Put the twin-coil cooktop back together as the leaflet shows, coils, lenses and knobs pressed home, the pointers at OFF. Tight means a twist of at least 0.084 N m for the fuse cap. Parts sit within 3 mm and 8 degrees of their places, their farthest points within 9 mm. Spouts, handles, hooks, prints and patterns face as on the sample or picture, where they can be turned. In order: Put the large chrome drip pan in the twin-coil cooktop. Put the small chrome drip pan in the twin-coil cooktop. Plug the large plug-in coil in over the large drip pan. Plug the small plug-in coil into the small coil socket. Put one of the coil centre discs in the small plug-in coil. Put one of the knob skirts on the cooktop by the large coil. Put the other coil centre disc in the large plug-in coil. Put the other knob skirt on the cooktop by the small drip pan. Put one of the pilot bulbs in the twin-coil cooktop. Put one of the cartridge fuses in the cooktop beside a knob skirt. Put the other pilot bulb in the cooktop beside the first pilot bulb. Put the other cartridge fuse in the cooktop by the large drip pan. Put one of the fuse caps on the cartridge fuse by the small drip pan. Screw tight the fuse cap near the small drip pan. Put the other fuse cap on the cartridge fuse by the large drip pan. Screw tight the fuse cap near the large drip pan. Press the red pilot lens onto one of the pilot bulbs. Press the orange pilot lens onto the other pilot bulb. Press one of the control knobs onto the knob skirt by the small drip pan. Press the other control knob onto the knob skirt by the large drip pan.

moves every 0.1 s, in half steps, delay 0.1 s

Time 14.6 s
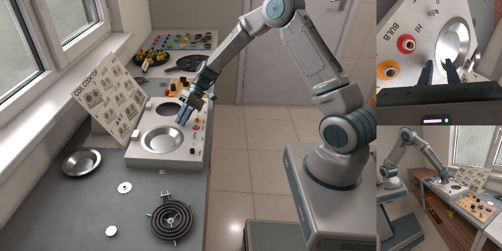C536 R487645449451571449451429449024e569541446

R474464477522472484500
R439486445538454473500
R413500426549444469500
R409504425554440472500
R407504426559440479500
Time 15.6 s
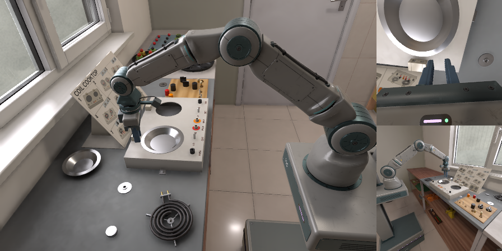C536 R448640420499599511514511402021e533549404

R388518429561438522500
R388526429558438528500
R393540434551440530500
R403550444543446531500
R429548470526464523500
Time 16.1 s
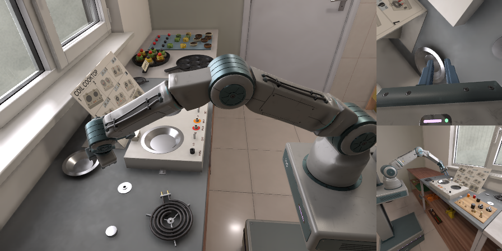C536 R420646402462579548551561439021e523562377

R454540495512482513500
R478524508505492507500
hold
hold
hold
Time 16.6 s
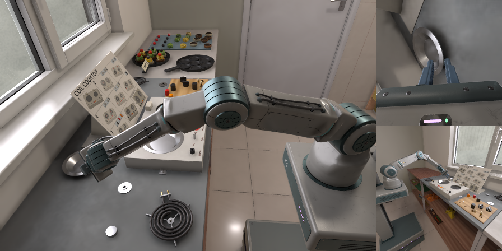C536 R411653400448570549552571452021e520571370

hold
hold
R493510507
R486522511
R483526513
R485522513
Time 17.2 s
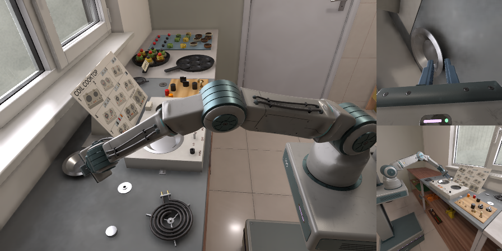C536 R410656402449571549552571452021e519574371

R487518512
R489516512
R495510507
R497502504
hold
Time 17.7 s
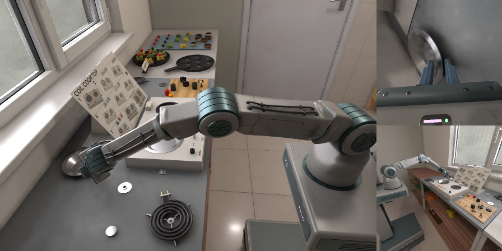C536 R407660404449571549552571452021e516580374

R500500500
R500500500500500500479
hold
hold
hold
hold
